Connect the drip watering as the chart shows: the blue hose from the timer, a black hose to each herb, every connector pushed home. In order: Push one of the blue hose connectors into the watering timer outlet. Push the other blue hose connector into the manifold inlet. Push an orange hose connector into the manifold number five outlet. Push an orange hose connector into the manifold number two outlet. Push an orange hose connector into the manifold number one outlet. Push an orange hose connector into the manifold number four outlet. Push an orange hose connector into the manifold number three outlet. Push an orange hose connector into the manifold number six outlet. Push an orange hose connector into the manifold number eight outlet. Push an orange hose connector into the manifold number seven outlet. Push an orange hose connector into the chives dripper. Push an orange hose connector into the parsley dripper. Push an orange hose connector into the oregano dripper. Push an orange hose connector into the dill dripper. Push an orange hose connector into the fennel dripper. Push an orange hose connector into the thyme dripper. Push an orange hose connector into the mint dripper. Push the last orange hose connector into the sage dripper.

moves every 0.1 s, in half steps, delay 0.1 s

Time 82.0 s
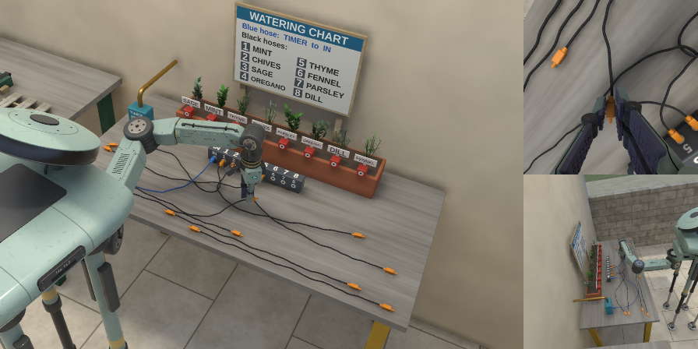C542 R510811564499600499465501594013e421765577

R480500561502462500500
R480500561500462500500
R477500563500462500500
R478500561500462500500
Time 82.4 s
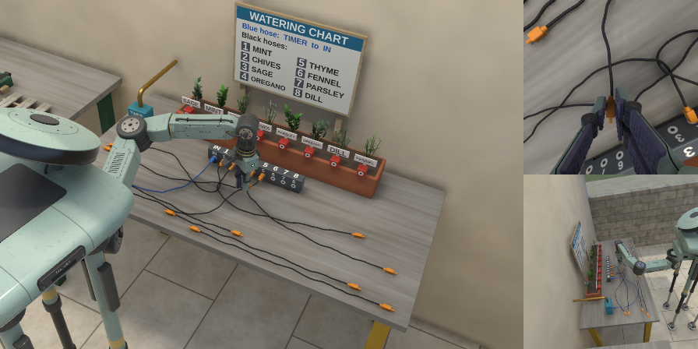C542 R506811576499600499443500582013e417764578

R480500561500462500500
R481502562500462502500e488494500
R484510560500464502500e490498500
R491522553502464500500e496506501
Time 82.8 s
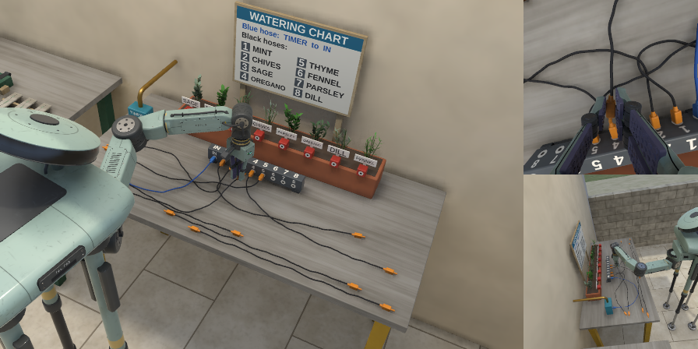C542 R502811589499600498423500564013e414765578

R500534541502466500500e502516502
R504534529502474500500e508512502
R508524522500486500500
R504510511500494498500
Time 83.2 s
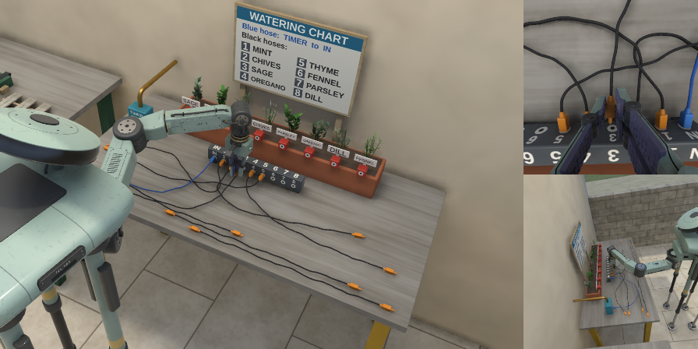C542 R501817598499600498410500544013e414767578

R502504502
hold
hold
R501500504502500500500
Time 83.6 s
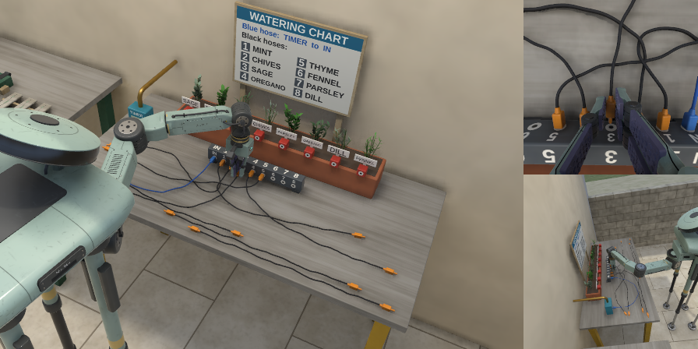C542 R502818599500600499409500541013e415768578

R502500509
R504500511
R505500513
R507500516
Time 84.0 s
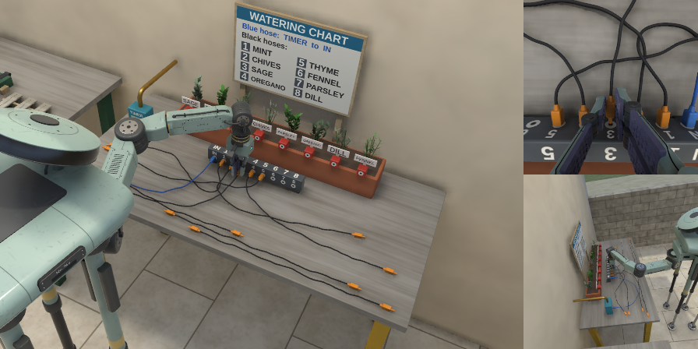C542 R502818601500600499409500541013e415768578

R509500516
R509500516
R509500518502500498500
R509500516
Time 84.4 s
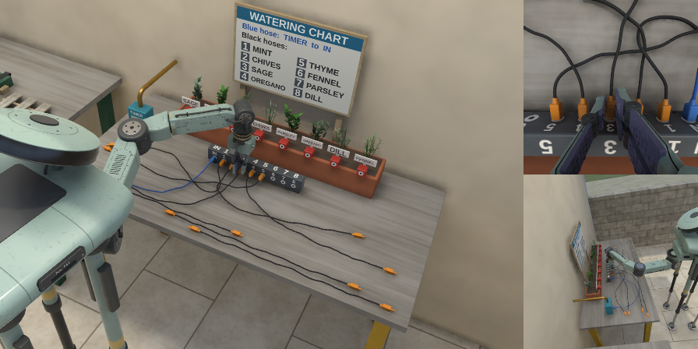C542 R503818603499600498409500541013e418768578

hold
R503502505
R500502498
hold
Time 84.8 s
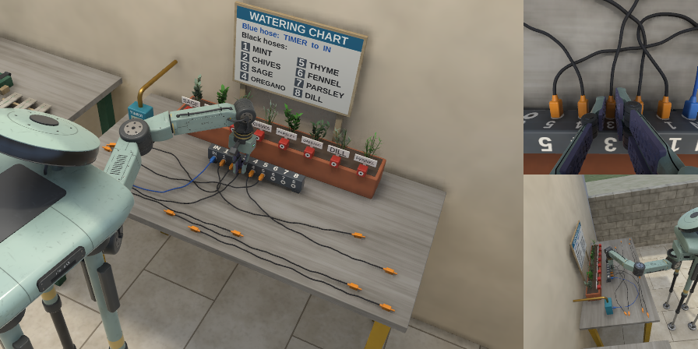C542 R503818604499600498409499541013e419768578

R500500498
hold
hold
R500500500500500500514
R500500500500500500513
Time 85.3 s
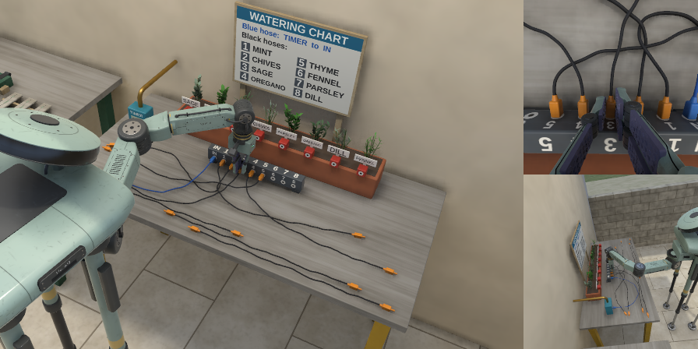C542 R503818604500600500409500541014e418768578

hold
hold
hold
hold
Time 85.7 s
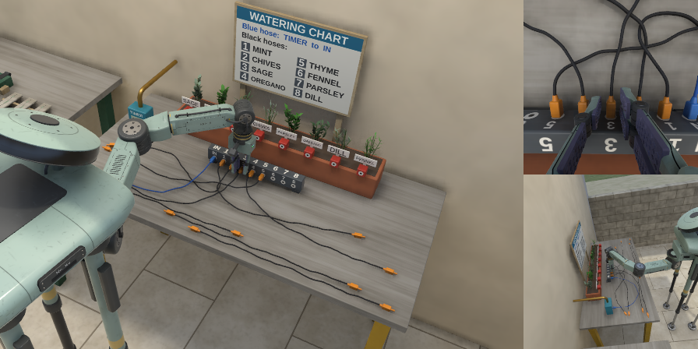C542 R503818603500600500409500541026e418768578

R498492498
R499478496
R491464492500492500500e491476496
R481458484500480500500e478470496
R464464474500470500500e460474498
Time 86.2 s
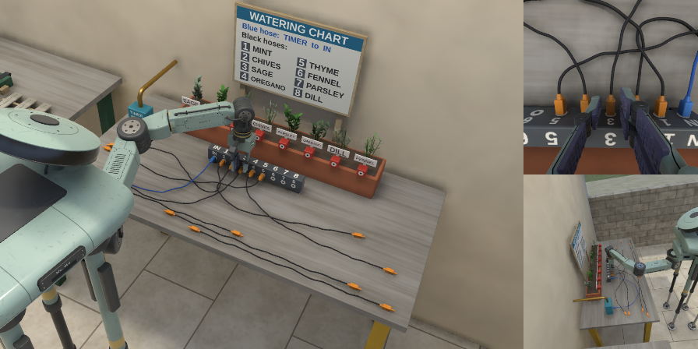C542 R502813602500600500407500538026e415764578

R449480469500464500500e441482498
R440494465500462500500
R436500463500460500500
R438500463498462500500
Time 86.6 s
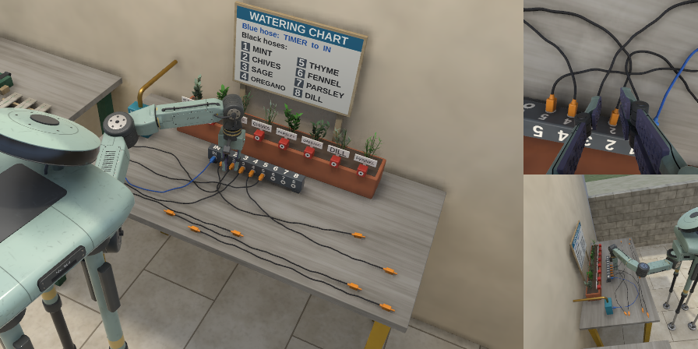C542 R493809597500600501401500516026e406761577

R438502463498462500500
R438502465498462502500e433488487
R434502462498462502500e432484482
R436500463498462500500
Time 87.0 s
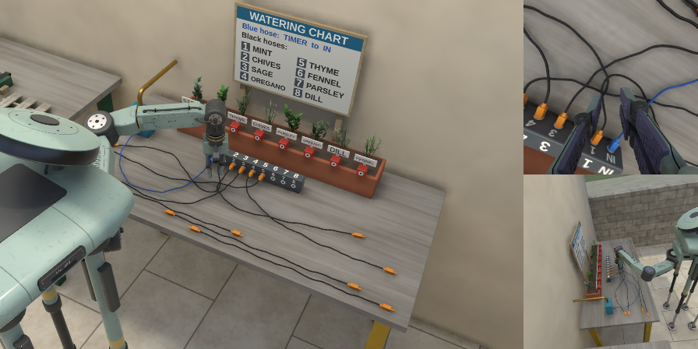C542 R480809589500600501401500488026e391760576

R436502463500462500500
R438502465500462502500
R438500463498462502500
R436500463498462500500e437486467
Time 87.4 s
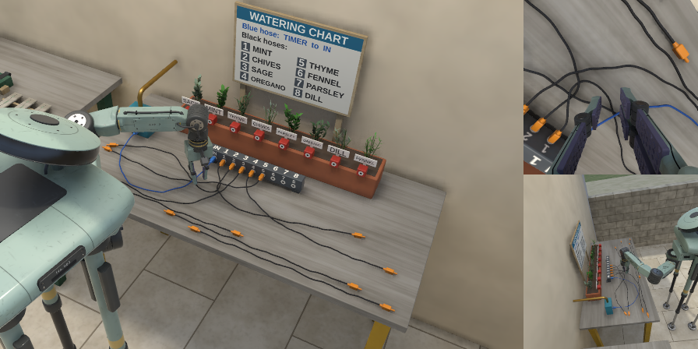C542 R466810581500600501408501461026e377758571

R436502463498462500500e434484462
R436500465498462502500
R438500465498462502500
R438500465500462500500
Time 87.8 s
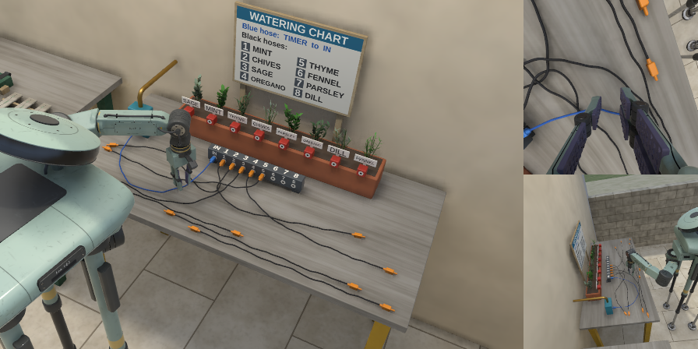C542 R453810573500600500422501437026e363755563

R438500463500464500500
R438504463500464502500
R442510466498464502500
R454516474498470500500e458494455
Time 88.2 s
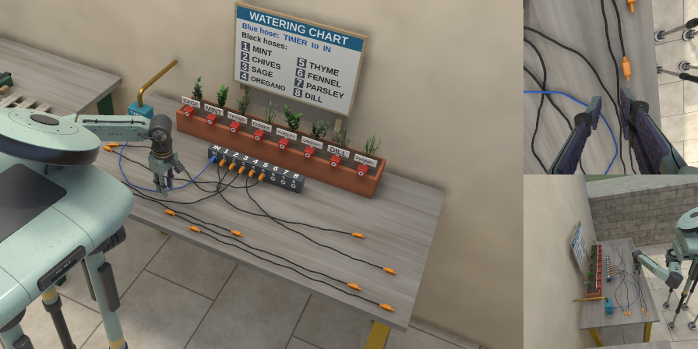C542 R438810565500600501445501417026e347754551

R473520484500478500500e475496473
R489516494500488502500
hold
R500502500498498500500
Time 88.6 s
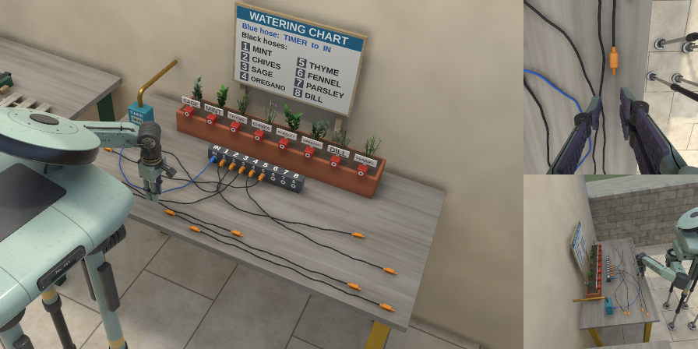C542 R433813562500600501457501410026e344753547

hold
R500500500500500500500
B500498500
B500493500
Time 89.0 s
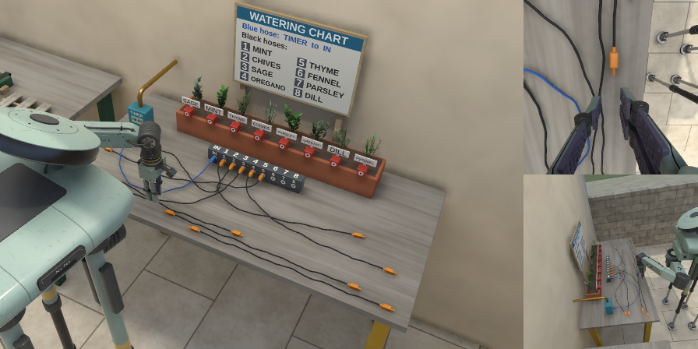C542 R433814562500600500458500409026e344754547

B499486500
B499479500
B499472500
B499466500
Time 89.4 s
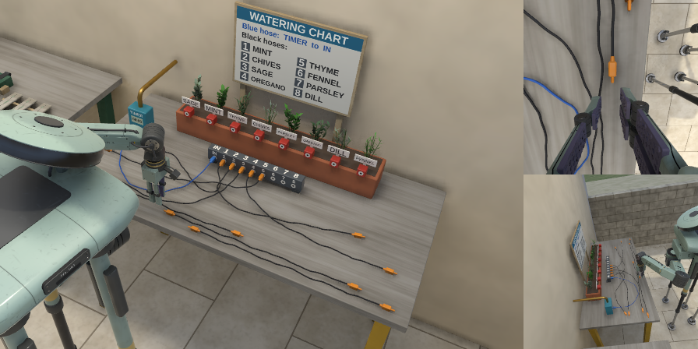C542 R437814559500600500457500410026e348753544

B499462500
B499460500
B499459499
B498459499
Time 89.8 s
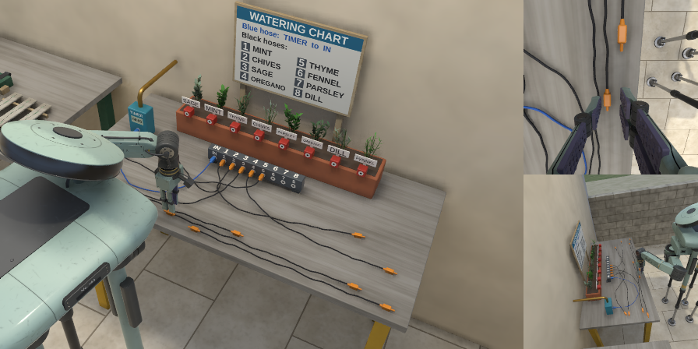C542 R450814550500600500457500410026e360753536

B498461500
B499465500
B499469500
B499475500
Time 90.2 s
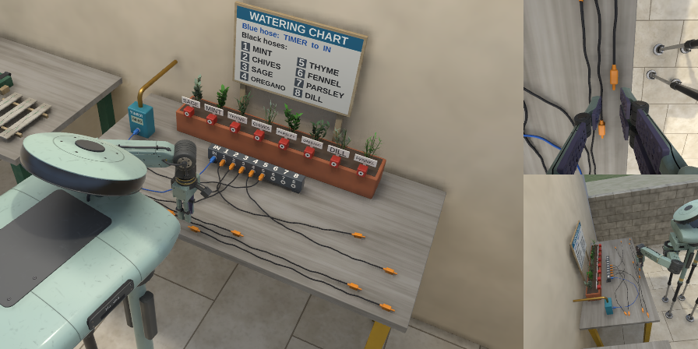C542 R463814541500600500457500410026e374753526

B500481500
B500489500
hold
hold
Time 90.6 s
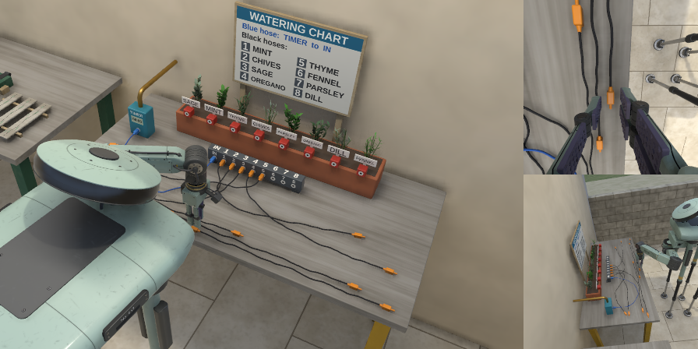C542 R471814536500600501457500410026e381753522

R498510500 B500500500
R500522502
R500536502
R500544502500498500500
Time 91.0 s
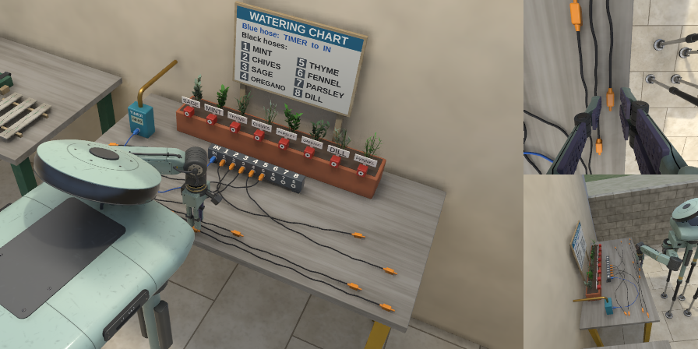C542 R470816536500600500457500410026e381754522

R500540500
R500526500
R498512500
R500504500
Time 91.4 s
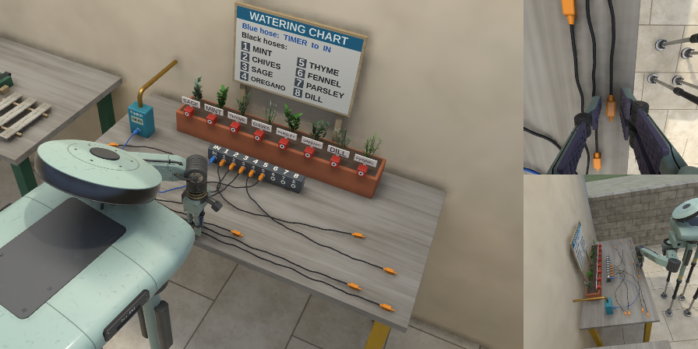C542 R470824536500600500458500409026e381758523

hold
R500500500500500500474
hold
hold
hold
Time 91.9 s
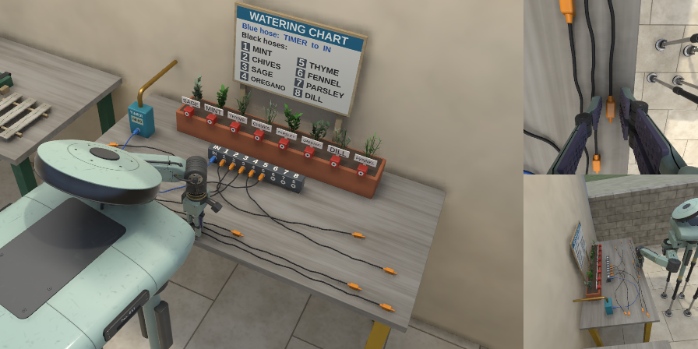C542 R470824536500600500458500409019e381758523

hold
hold
hold
hold
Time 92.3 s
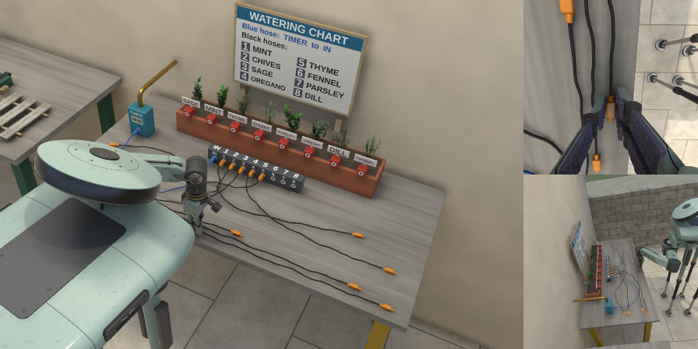C542 R470824536500600500458500409013e381758523

R500486500500504500500
R502472500500508500500
R507456505500518500500
R516446513500528500500
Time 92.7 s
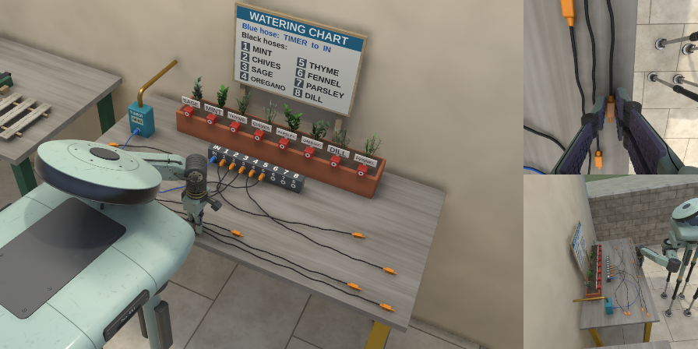C542 R470820536500600500454500411013e381757523

R530452524500536500500e532486525
R542464535500538500500
R553480541500538500500
R558492546500538500500
